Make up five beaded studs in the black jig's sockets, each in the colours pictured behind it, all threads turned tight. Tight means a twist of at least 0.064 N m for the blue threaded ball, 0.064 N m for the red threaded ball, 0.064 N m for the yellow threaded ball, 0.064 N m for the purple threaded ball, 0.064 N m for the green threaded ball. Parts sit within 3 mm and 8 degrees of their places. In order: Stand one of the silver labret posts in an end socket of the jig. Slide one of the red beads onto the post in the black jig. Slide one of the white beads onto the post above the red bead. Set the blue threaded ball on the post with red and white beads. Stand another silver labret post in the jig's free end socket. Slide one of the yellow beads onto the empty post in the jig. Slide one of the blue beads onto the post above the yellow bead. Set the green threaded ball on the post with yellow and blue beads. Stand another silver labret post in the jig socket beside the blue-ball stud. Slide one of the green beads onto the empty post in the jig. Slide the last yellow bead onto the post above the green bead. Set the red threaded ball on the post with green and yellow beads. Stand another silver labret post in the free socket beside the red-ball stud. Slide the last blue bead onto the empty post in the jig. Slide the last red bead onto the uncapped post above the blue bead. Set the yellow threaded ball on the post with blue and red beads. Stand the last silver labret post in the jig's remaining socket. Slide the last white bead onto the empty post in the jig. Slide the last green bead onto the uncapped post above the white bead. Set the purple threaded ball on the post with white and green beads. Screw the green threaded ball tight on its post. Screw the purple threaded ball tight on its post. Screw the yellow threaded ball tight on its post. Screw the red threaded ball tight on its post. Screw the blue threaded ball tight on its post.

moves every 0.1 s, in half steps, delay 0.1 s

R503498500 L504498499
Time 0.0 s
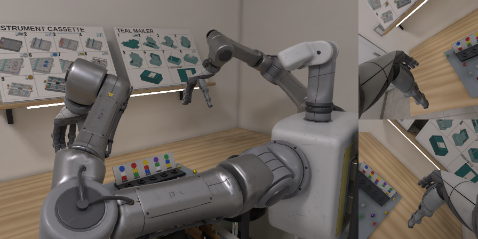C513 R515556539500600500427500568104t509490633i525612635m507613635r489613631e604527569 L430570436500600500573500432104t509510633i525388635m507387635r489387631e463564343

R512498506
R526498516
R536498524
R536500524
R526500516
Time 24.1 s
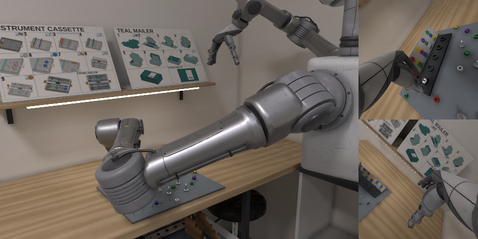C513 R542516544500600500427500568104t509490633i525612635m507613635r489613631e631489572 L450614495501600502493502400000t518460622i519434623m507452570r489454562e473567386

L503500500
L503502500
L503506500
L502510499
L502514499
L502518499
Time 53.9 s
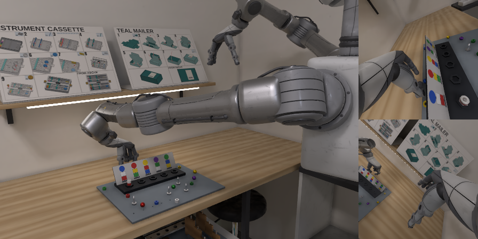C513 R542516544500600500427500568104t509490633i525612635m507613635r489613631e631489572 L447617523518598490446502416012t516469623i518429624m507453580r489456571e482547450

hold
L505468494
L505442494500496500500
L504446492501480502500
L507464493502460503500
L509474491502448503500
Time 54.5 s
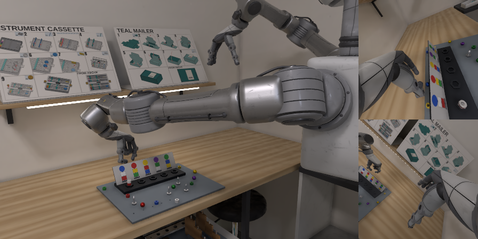C513 R542516545500600500427500568104t509490633i525612635m507613635r489613631e631489572 L447609523518598491451501413012t516469623i518429624m507453580r489456571e475543439

L513474494503438505500
L517476496502430506500
L524478496502430506500
L528482498503434505500e490476451
L532488500503434505500e496506463
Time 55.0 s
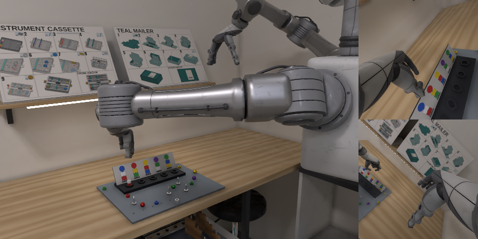C513 R542516544500600500427500568104t509490633i525612635m507613635r489613631e631489572 L450603522515599501505500400012t516469623i518429624m507453580r489456571e466533414

L532492500501432504500
L533492501499430506500
L536498502497426507500
L534494503497424507500
L534498503496422508500e512528562
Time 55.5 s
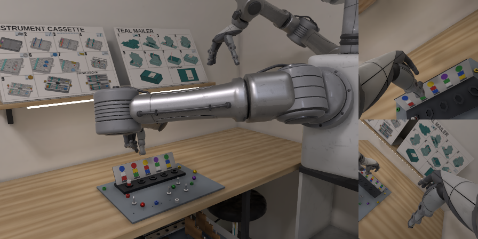C513 R542516544500600500427500568104t509490633i525612635m507613635r489613631e631488572 L458601522507599508563501423012t516469623i518429624m507453580r489456571e466538410

L534500503495422506500e516520579
L534500503493422505500e523518592
L533498501491424501500e530518599
L533500501490424502500e537522598
L533504501488426501500e540512596
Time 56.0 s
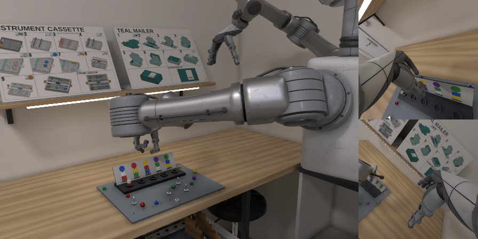C513 R542516545500600500427500568104t509490633i525612635m507613635r489613631e631489572 L466601523499600506598502482012t516469623i518429624m507453580r489456571e471543428

L530510501490434500500e538490588
L520508501493450500500e529480565
L508502497496474501500e518490539
L502498496e508498514
hold
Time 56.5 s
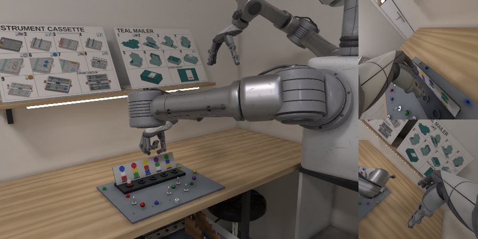C513 R542516545500600500427500568104t509490633i525612635m507613635r489613631e631489572 L472603523497600500595503531012t516469623i518429624m507453580r489456571e478542445

hold
hold
hold
L502498499
hold
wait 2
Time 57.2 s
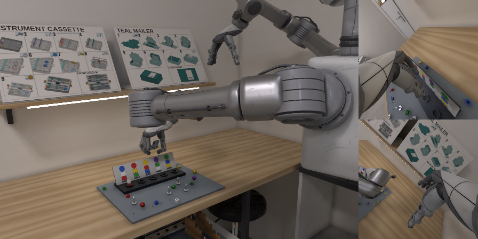C513 R542516545500600500427500568104t509490633i525612635m507613635r489613631e631489572 L472603523497600499595503531012t516469623i518429624m507453580r489456571e478542445

L502498496 B501500500
L505498494 B503500500
L509498491 B505501500
L510500490 B506501500
L514500488 B508501500
L519498485 B510501500
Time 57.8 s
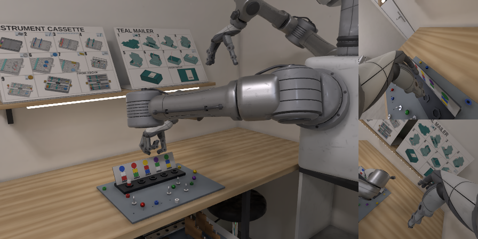C513 R540516546500600500427500568104t509490633i525612635m507613635r489613631e629489574 L472603523497600499595503531012t516469623i518429624m507453580r489456571e475543446

L521498485 B512502500
L522500482 B513502500
L523498481 B515502500
L523498481 B515502500
L526498482e499500498 B516502500
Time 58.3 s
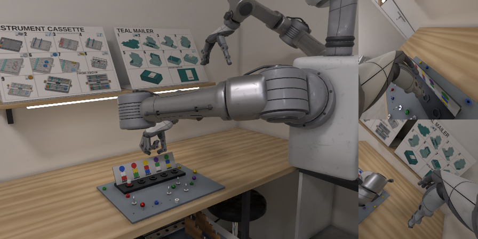C513 R534516550500600500427500568104t509490633i525612635m507613635r489613631e625489577 L472603523497600500595503531012t516469623i518429624m507453580r489456571e470544447

L528498480 B516502500
L528496480 B516503500
L527498479 B516503500
L527498479e498496497 B516502500
L523500481e497486500 B515502500
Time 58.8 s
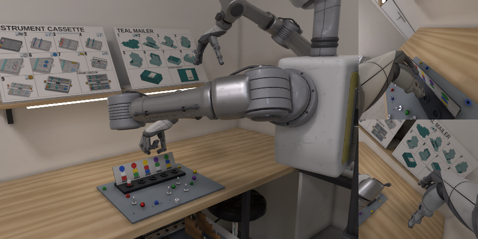C513 R527516555500600500427500568104t509490633i525612635m507613635r489613631e618489582 L472603523497600500595503531012t516469623i518429624m507453580r489456571e462545451

L523500484e498486501 B514502500
L523498484e498486501 B512502500
L520498483e500488503 B511501500
L515498487e500490503 B510501500
L512498489e501492504 B508501500
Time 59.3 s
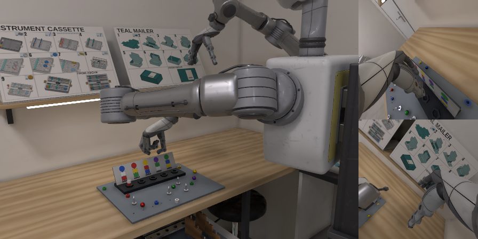C513 R522516559500600500427500568104t509490633i525612635m507613635r489613631e612489586 L472603523497600500595503531012t516469623i518429624m507453580r489456571e456542455

L510498493 B506501500
L507496493 B504501500
L505496494
hold
hold
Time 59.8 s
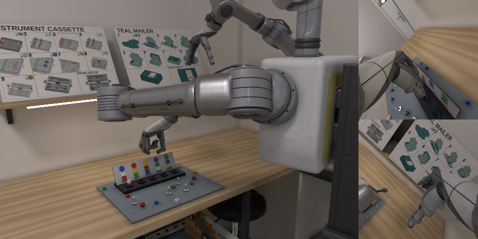C513 R520516560500600500427500568104t509490633i525612635m507613635r489613631e609489587 L471603523497600499595503531012t516469623i518429624m507453580r489456571e453540456

hold
hold
hold
hold
hold
L492488496503528500500e487466482
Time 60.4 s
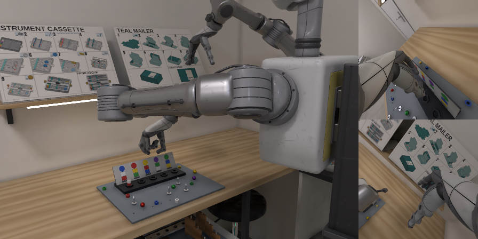C513 R520516560500600500427500568104t509490633i525612635m507613635r489613631e609489587 L471603523498600499595503531012t516469623i518429624m507453580r489456571e453540456

L481480497504560499500
L469482495506584498500
Re494502502 L464490494507596500500e462468390
L461496493509602499500e466472375
L462498495508604494500e474472369
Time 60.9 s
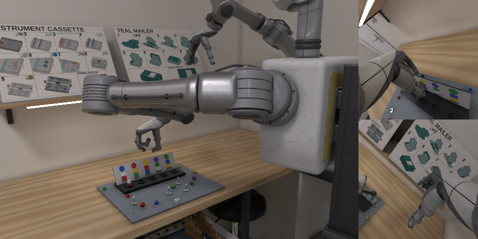C513 R520516560500600500427500568104t509490633i525612635m507613635r489613631e609489587 L465600524499600504595502468012t516469623i518429624m507453580r489456571e445530434

L462500495507606493500
L461500496507604493500
L463504496505596494500e499460440
L470508499505588494500e505436489
L477506502505574494500e508424526
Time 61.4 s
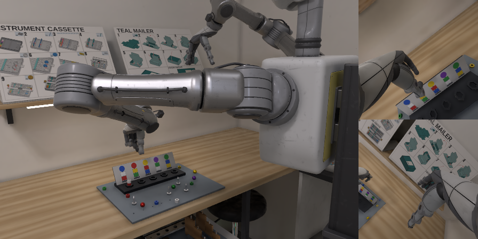C513 R520516560500600500427500568104t509490633i525612635m507613635r489613631e609489587 L456601523508600503539500408012t516469623i518429624m507453580r489456571e443523415

L482504503504552495500
L487504502502536496500e513438554
L490506500502532499500e507478541
L493506500500532500500
L497508500499534498500
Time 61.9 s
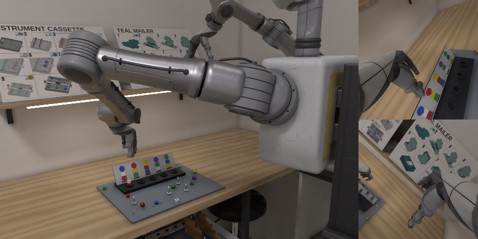C513 R520516560500600500427500568104t509490633i525612635m507613635r489613631e609489587 L451603523513599501492502400012t516469623i518429624m507453580r489456571e445507423

L496512498498542497500
L492520499497566495500
L493526500499586498500
L500532500512598514500
L502536499518598522500e514554561
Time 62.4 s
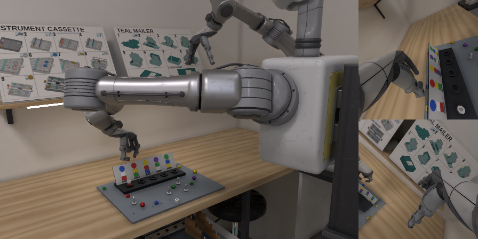C513 R520516560500600500427500568104t509490633i525612635m507613635r489613631e609489587 L449608523514599493444502417012t516469623i518429624m507453580r489456571e444529428

L500538500495576503500
L500532503472550485500
L503520505474524487500
L503506500488508496500
hold
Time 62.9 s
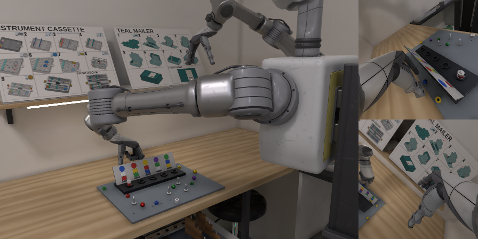C513 R520516560500600500427500568104t509490633i525612635m507613635r489613631e609489587 L449617524510598483408503462012t516469623i518429624m507453580r489456571e450541450

hold
hold
hold
L503504498
L504508492499500498500
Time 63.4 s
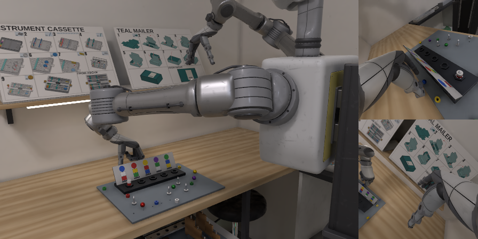C513 R520516560500600500427500568104t509490633i525612635m507613635r489613631e609489587 L449617523509598482407502462012t516469623i518429624m507453580r489456571e451541451

L505512489
L505514489
L504522492
L502528496
L502526499
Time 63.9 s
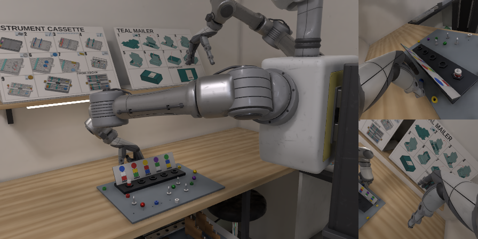C513 R520516560500600500427500568104t509490633i525612635m507613635r489613631e609489587 L449621522510598481407502462012t516469623i518429624m507453580r489456571e451543450

L502518499
L503510498
L503504498
hold
L502500499
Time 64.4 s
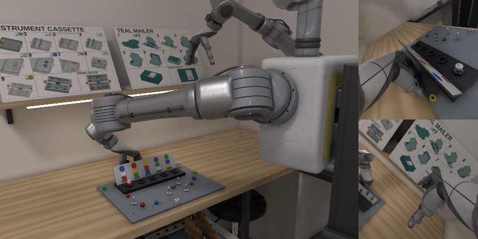C513 R520516560500600500427500568104t509490633i525612635m507613635r489613631e609489587 L449626522510598481407502462012t516469623i518429624m507453580r489456571e452546451

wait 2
Lt500498500i500502500
Lt501495500i501506500
hold
Lt501495500i501506500
Lt501495500i501506500
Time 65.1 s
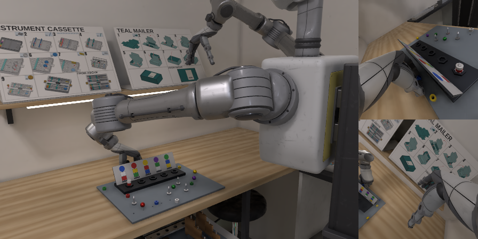C513 R520516560500600500427500568104t509490633i525612635m507613635r489613631e609489587 L449626522510598481407502462006t517466622i518434624m507453580r489456571e452547451

Lt501495500
Lt500498499i500503498
Lt500495498i500505497m500500497r500500497
L500494497
L498466501t501494498i501506498m500500496r500500497e500480510
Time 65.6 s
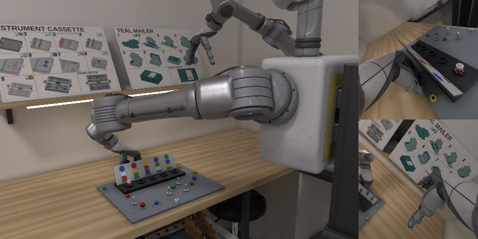C513 R520516560500600500427500568104t509490633i525612635m507613635r489613631e609489587 L449626522510598481407502462003t517463622i519436624m507453579r489456570e452547451

L497438507502498503500t501496499i501504499m500500497r500500497e493462497
L496426505520486515500m500500497r500500497e470446443
L500430497539476524500t500496499m500500497r500499498
L502436486530458515500
L502452479495434486500i500505498r500499499
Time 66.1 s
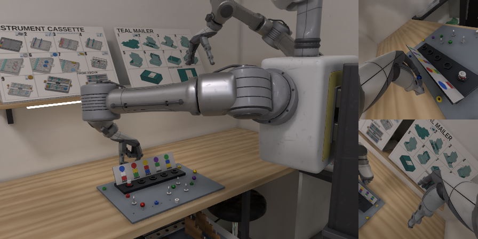C513 R520516560500600500427500568104t509490633i525612635m507613635r489613631e609489587 L448613524501600495411498454003t517463622i519436624m507453574r489456566e446535438

L500468473477416467500t500495499e491470452
L500482466482408474500i501506497m500500499r500500499e492454432
L503486459492414489500t500494498m500499498r500500498e496438417
L507490458498426497500t500494498r500499498e502436430
L508494463500436500500m500499498e508430455
